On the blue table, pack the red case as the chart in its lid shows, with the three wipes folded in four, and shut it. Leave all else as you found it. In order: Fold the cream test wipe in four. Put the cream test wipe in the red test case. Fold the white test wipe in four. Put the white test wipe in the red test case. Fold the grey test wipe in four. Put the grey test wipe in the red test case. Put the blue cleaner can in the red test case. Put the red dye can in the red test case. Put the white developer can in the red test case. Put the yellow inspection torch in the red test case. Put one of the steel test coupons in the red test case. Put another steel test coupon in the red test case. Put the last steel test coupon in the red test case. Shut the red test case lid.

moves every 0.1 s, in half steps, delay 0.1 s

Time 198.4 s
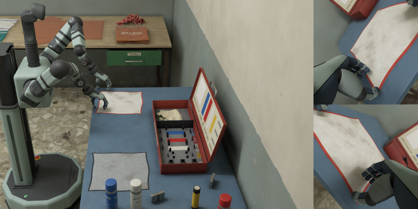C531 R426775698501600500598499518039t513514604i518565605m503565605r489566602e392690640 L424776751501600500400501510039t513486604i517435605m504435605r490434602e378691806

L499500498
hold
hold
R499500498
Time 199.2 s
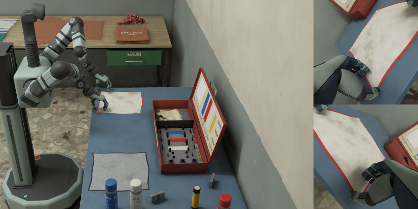C531 R426778697501600500598499518039t513514604i518565605m503565605r489566602e393691640 L425778750501600500400501510039t513486604i517435605m504435605r490434602e380692804

R497510495 L497510495
R497506497500500500500m500500501 L497504499
R497504499 L498502501
hold
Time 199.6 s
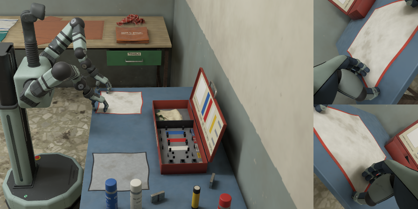C531 R427779697501600501598499518039t513514604i518565605m503565605r489566602e394692639 L424780750501600500400501510038t513486604i517435605m504435605r490434602e381692803

hold
R497502497 Lm499500500
hold
hold
R497504499 Lt500500501m500499501
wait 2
Rt500503500i500497500m500497500r500496500 L498502501t500497500i500503500m500503500r500504500
R497502499500500500500t500504500i500495500m500496500r500495500 L498502501499500503500t500494500i500504500m500505500r500505500
Rt500504500m500496500r500495500 L498500501i500504501m500506500r500505500
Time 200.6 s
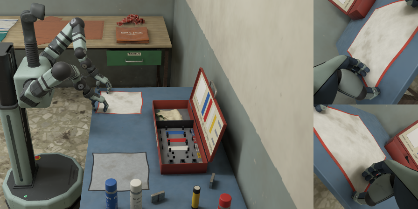C531 R427779697501600500598499518038t513514604i518565605m503565605r489565602e394692639 L425780750501600500400501510038t513486605i517436605m503435606r490435602e381693803

R497502499500500500500t500504500i500496500m500496500r500495500 Lt500494500i500504500m500505500r500505500
Ri500496500m500496500r500495500 Lt500495500i500505500m500505500r500505500
Rt500504500i500496500m500496500r500495500 Lt500495500i500507500m500505500r500505500
R497502499t500504500i500496500m500496500r500495500 L497502499t500495500m500505500r500506500
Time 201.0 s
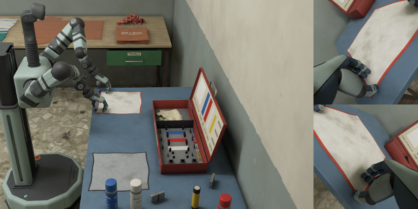C531 R427779697501600501598499518030t513517604i518559605m504560605r489558602e394692639 L424780750500600500400500510026t513480605i517441605m503441605r490441602e381693804

Rt500504500i500496500m500496500r500495500 Lt500495500i500506500m500505500r500505500
Rt500505500i500496500m500496500r500495500 Lt500494500i500507500m500505500r500506500
Rt500505500i500496500m500496500r500495500 Lt500494500i500507500m500505500r500506500
Rt500506500i500496500m500496500r500495500 Lt500493500i500507500m500505500r500506500
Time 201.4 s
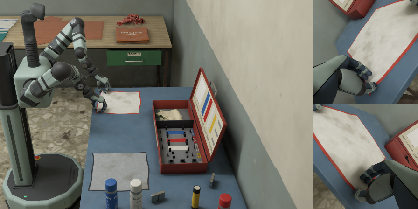C531 R426779697501600501598499518024t512518605i518555605m504555605r489552602e394692639 L424780749500600499400500510015t513475605i517448606m503447605r490448602e381693803

Rt500506500i500496500m500496500r500495500 Lt500493499i500508499m500505500r500506500
R499500498t500507499i500496500m500496500r500494500 Lt500493500i500509499m500506500r500506500
Rt500508499i500496500m500496500r500494500 Lt500494499i500508498m500506499r500506500
R499502498t500507499i500496500m500496500r500494500 L498502501t500493499i500507498m500506499r500506499
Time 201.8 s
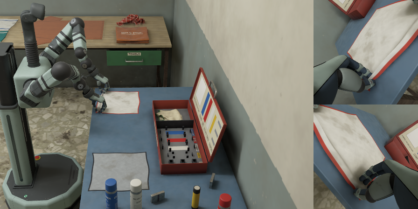C531 R426779697501600501598499518016t512522605i518550605m504551605r489546602e394692639 L424780749500600499400500510002t513468605i518455606m503453606r490455603e381693803

Rt500505500i500495500m500496500r500494500 Lt500497499m500506500r500505499
Rt500504500i500495500m500496500 L498500501i500502499
Rt500504500i500495500m500496500 Lt500496498i499502499
Rt500505500i500495499m500496500 L498502501t501485495i499507497m500503497
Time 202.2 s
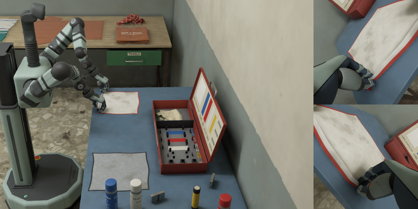C531 R427779697501600501598498518005t513529604i518545605m504547605r489539603e394692639 L425780749500600499400500510000t513469606i518456606m503458606r490461602e381693803

Rt500505500i500494499m500495500 Lt502476490i498513495m501505496
Rt500506500m500497500 Lt503469486i498517493m501507495
R497504499t500507498m500498499
Rt501518493i499490496m500494497
